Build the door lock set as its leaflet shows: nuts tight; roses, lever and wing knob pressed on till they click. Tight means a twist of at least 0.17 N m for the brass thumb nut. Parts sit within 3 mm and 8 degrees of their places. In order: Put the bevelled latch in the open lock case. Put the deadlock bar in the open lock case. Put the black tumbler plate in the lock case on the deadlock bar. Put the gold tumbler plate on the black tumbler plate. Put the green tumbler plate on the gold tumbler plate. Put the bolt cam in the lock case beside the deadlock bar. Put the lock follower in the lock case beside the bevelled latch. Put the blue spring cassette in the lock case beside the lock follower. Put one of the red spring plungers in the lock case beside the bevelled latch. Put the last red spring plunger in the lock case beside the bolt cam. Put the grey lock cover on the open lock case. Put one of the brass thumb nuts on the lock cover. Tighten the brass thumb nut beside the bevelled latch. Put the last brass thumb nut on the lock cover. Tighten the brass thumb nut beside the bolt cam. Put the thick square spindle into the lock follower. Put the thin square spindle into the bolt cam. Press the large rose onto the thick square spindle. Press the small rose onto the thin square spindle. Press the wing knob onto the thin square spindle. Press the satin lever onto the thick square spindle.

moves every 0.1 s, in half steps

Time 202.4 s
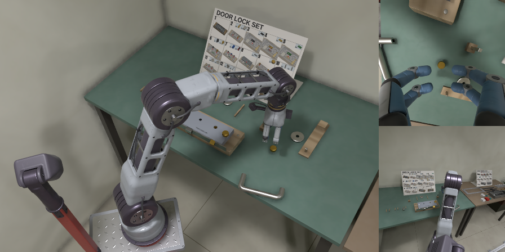C550 R547761453500600500524500597035t519475631i518525631m482525630r482475631e465672415

R532554492500440500500
R517564496500468500500
R505556498501488498500
R500534500
hold
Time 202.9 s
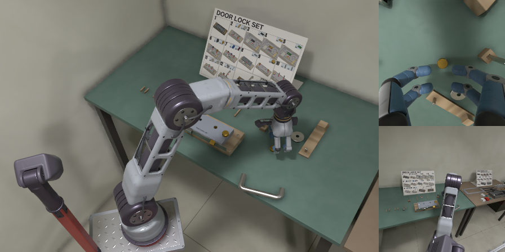C550 R552774452500600500495500600035t519475631i518525631m482525630r482475631e471676417

hold
hold
R502520501
R505538502
R504548502
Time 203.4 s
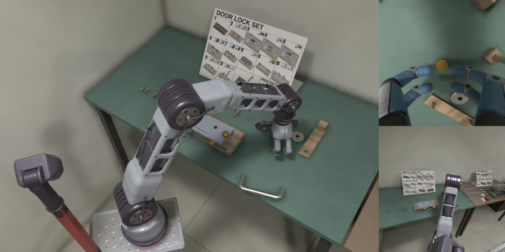C550 R552778452500600500495500600035t519475631i518525631m482525630r482475631e473677418

R502540501
R500524500
hold
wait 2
Rt500504500i500497500m500497500r500503500
Rt500506500i500495500m500495500r500505500
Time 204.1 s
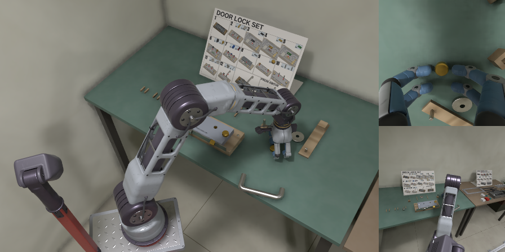C550 R552783453500600500495500600035t519475631i518525631m482525630r482475631e475678419

hold
Ri500495500m500495500r500505500
Rt500502500i500495500m500495500r500505500
Ri500495500r500505500
Rt500498500i500501500m500495500r500505500
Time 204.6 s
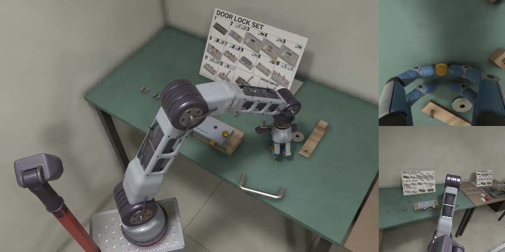C550 R552783453500600500495500600022t519481631i518519631m482517630r482483630e475678419

Rm500495500r500505500
Ri500501499r500505500
Rm500496500r500505500
Rt500505498i500494498m500497498r500504498
Rt500503500i500499500m500499500r500501500
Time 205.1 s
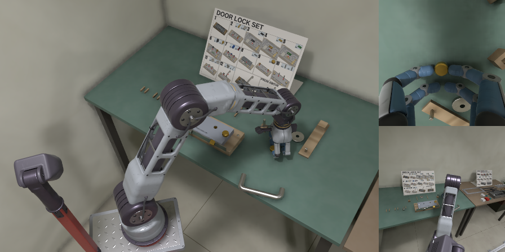C550 R552783453500600500495500600023t519480630i518519630m482511630r482490630e475678419

Rt500503500m500499500
Rt500504499i500496498m500497499r500504499
Rt500507497i500490496m500492496r500509496
Rt500508495i500487493m500489493r500512493
Rm500492496r500508495
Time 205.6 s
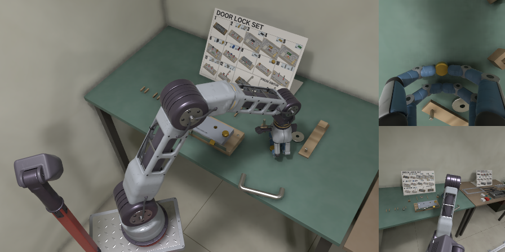C550 R552783453500600500495500600019t519482630i518518630m482507628r482495628e475678419

R500486500t500509496i500486494m500491496r500509495
R500460500
R497426501500498500500
R494398504500494500500
R469402517500474500500
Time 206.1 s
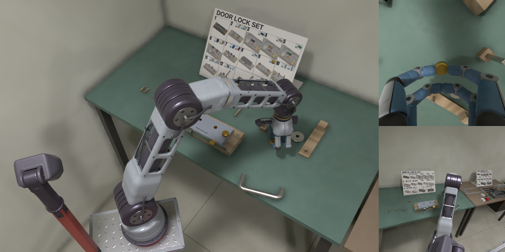C550 R552770453500600500494500600018t519483630i518517630m482506628r482495628e470675417

R428434534499444502500
R398468549499420502500
R387488553500410500500
R384498554500408500500
R383502553499408502500
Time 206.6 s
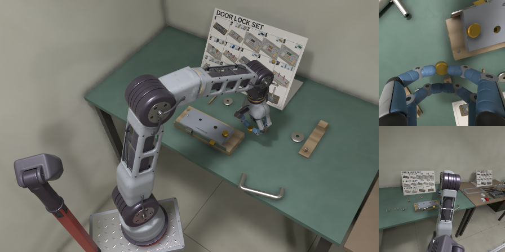C550 R531761463501600500440500580018t519483631i518517631m482506628r482495628e452668415

R382502555499408502500
R382500555501408503500
R383498553501408503500
R384500554501410503500
R384500554501410503500
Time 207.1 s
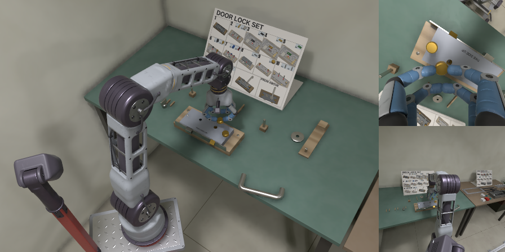C550 R497761479501600499400501502018t519483631i518517631m482506628r482495628e438665413

R384500554501408503500
R385500552501410503500
R389500554501412503500
R409508543501428503500
R440524528499452502500
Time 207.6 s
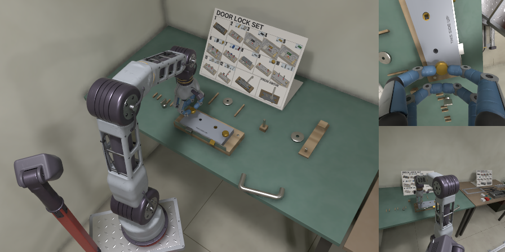C550 R469761492500600500427500432018t519483631i518517631m482506628r482495628e431664413

R469528515499476502500
R490518507
R499504502502498501500
hold
hold
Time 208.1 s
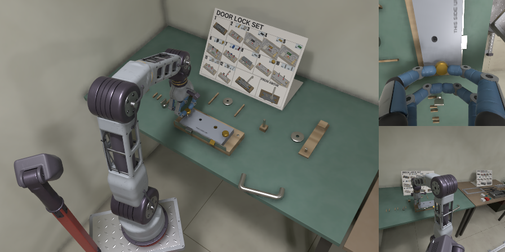C550 R465765494500600499435500424018t519483631i518517631m482506628r482495628e431664415

R500500500498502504500
R498500499496502505500
R497502501493500506500
R499502502493500506500
R499504502495500507500
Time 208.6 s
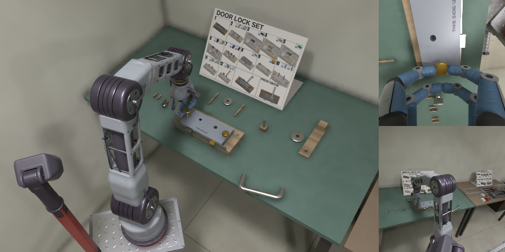C550 R465765494496600496435494424018t519483630i518517631m482506628r482495628e433665417

R500504500496500505500
R500502500497500503500
hold
hold
hold
R500502500
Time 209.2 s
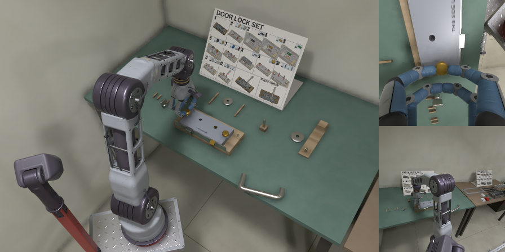C550 R465766494494600493435491425018t519483630i518517631m482506628r482495628e434665419

R500504500
R500508500
R500510500
R500512500
R499512502
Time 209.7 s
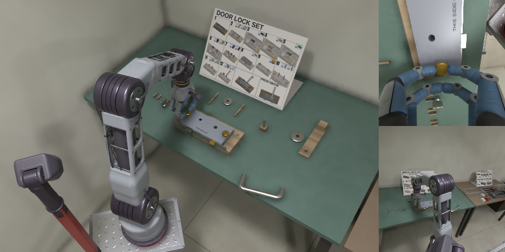C550 R465768494494600493435491425018t519483630i518518631m482506628r482495628e434665420

hold
hold
R506502507497548497500
R512504512492598492500
R517504512491624492500
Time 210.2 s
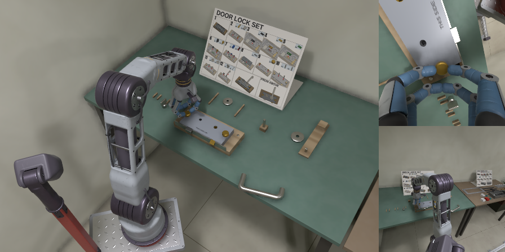C550 R466769495494600493409491459018t519483630i518518631m482506628r482495628e435666421

R518504508491626490500
R520504504493626490500
R520504500493624490500
R518504495491626490500
R517502492491626490500
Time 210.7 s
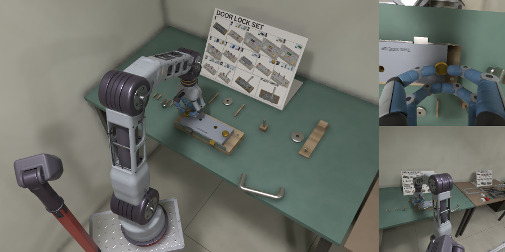C550 R471769495493600493423499564018t519483631i518517630m482506628r482495628e436666423

R514502489491626490500
R511502485491626490500
R507502484491626490500
R502502481491626490500
R497502481491626490500
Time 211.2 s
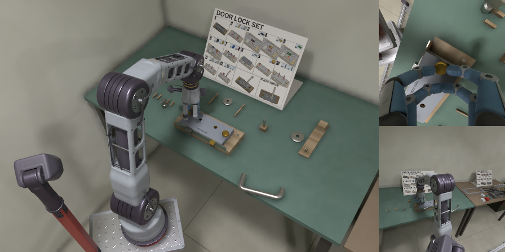C550 R473769490493600493523508597018t519482631i518516629m482506628r482495628e436666420

R492502483491626490500
R489502484491626490500t500508496i500491496m500494498r500506497
R486502487491626490500
R482502492491626490500
R480502496491626492500t500507497i500494498m500497498r500504498
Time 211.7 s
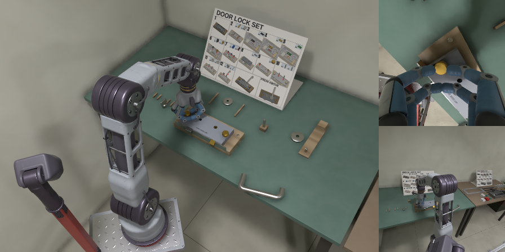C550 R469768487494600493597508522018t519482631i518516629m482506629r482494629e434664416

R479502502491626492500
R480502506491628490500
R481502509491628490500t500505498i500495498m500498499r500502498
R483502514491626492500
R488502517491626492500
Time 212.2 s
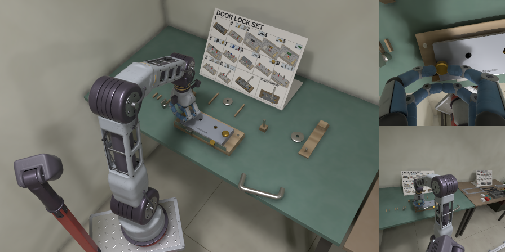C550 R465768488493600494571500430018t519483630i518518630m482507629r482494629e432664415

R491504520491626492500
R496504520491626492500
R498504519491618492500
R501502512493576495500t500502500r500503499
R500502504496532498500
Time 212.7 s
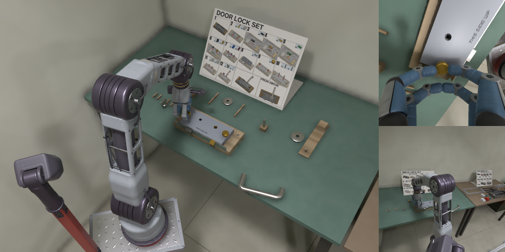C550 R464768492493600493479492402018t519484630i518518631m482507629r482494629e433665418

Ri500492496
R500504500500500500500
Ri500492496
Rt500503500i500491496m500497499r500504498
Rt500503499i500493496
Rt500501500i500497499m500499500r500501500
R500502500500498500500t500499500i500501500m500500499r500499500
Rm500501500
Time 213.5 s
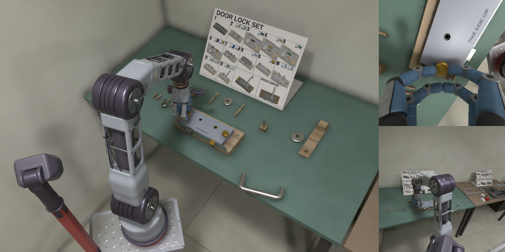C550 R464768492494600493479492403019t519483630i518518630m482507629r482494630e433665418

R501502498501488503500t500498500i500501500r500499499
R500502491504448506500i500502500m500502500r500499500
R500500485506404507500t500496500i500504500m500503500r500497500
R504500482508380508500t500494500i500507500m500509500r500491500
R507500484509376510500m500512501r500487501
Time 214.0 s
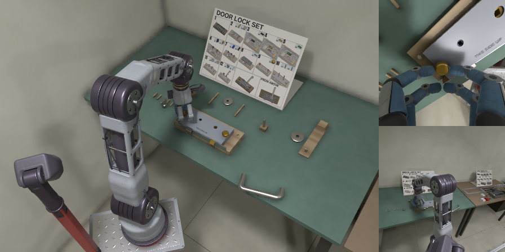C550 R464769490494600493535495407028t519479630i518523630m482511629r482490629e433665416

R511500485509376510500t500499500i500503500
R515500487509374510500t500502501i500499500m500506501
R517500490509374510500i500497500
R519500495509374510500i500497500
R518500499509374508500i500497500r500499500
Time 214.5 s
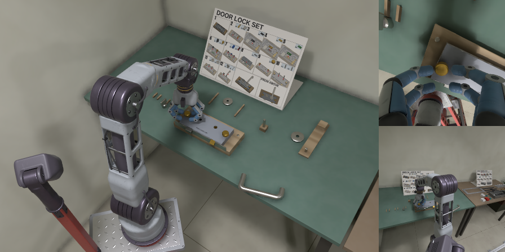C550 R467769487493600493598505479030t519478631i518524630m482521630r482479630e433664415

R518502504508374508500
R518502508508376508500
R516502514507376510500
R511502514509374510500
R508502517509374510500
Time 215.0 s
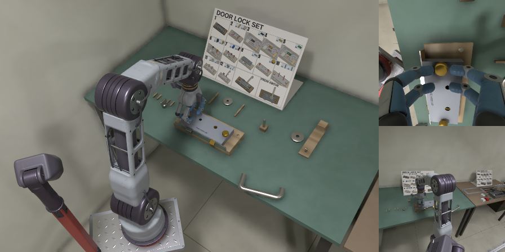C550 R472769489493600493551510585027t519479631i518522630m482521630r482478630e435665418

R505502519509374510500
R500502520509374510500
R496502518509376508500
R493500516509376508500
R488500517509374510500
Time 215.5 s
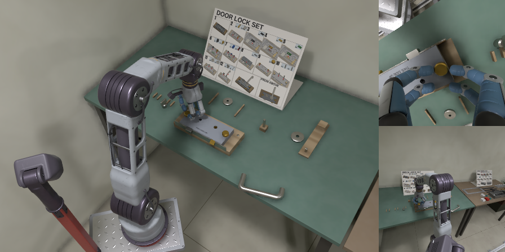C550 R472769494494600493446502584027t519479631i518522630m482521630r482478630e437666422

R485500513509374510500
R483500508509376508500
R482498505509376508500
R482498501507374510500
R482500496507374510500
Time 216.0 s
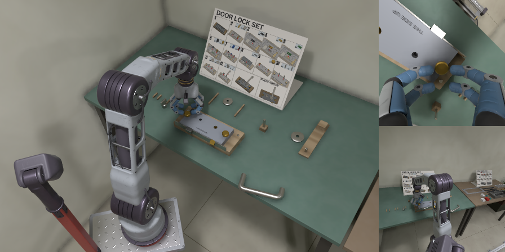C550 R467769496493600493401493488027t519479631i518522630m482521630r482478630e436666422

R482500492509374510500
R485498489509384508500
R491498492507424505500
hold
hold
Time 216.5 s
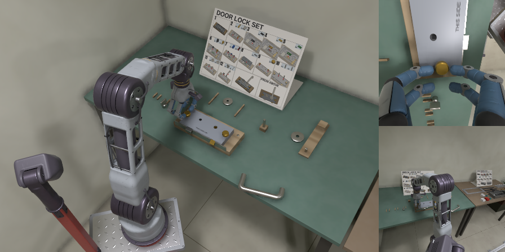C550 R464769494494600493439491421027t519479631i518522630m482521630r482478630e434665420

hold
Rt500503500i500497500m500497500r500503500
R502500501500502500500t500505500i500493500m500495500r500505500
Ri500495500
R502500501500504500500t500503500i500501500m500495500r500505500
Rt500498499m500495500r500505500
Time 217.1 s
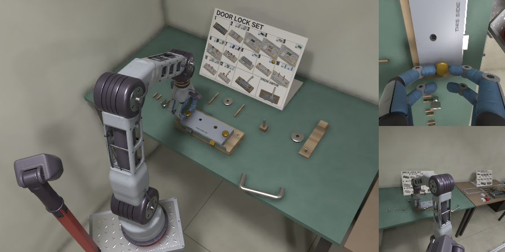C550 R465769494494600493438491422021t519482631i518520631m482516630r482483630e434665420

R502502501498510499500t500499499i500498499m500500501r500501500
R507502505495552496500t500507496i500485494m500490494r500510494
R511502509494596493500t500515491i500475486m500480486r500520486
R515502511493620490500t500520487i500470478m500474479r500526479
R518502508491624490500i500471479m500482487r500518487
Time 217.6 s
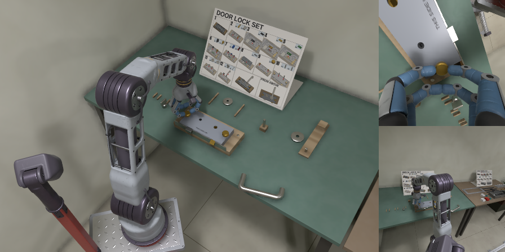C550 R467769495494600493406492468019t519483630i518518630m482506625r482494625e435666422

R518502504491624492500t500522486i500468478m500481487r500520487
R519502497492624492500
R518502493493626490500t499521486i500469479m500481487r500519487
R516502489491626490500i500471480m500482487r500518487
R513502486491626490500t498520486i500472482m500483488r500516488
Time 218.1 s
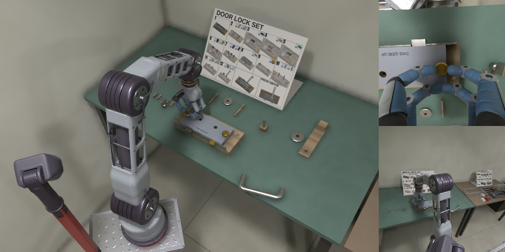C550 R471769494493600493430500571019t519483632i518517630m482506626r482494626e437666422

R509502484491624490500t499519487i500474485m500485490r500515490
R505502483491624490500t500517488i500477487m500488492r500512492
R504502482491626492500t501516489i500479489m500489493r500511493
R497502481491626492500i500480490m500490494r500510493
R493502482491626490500t500514491i500482492m500492496r500508495
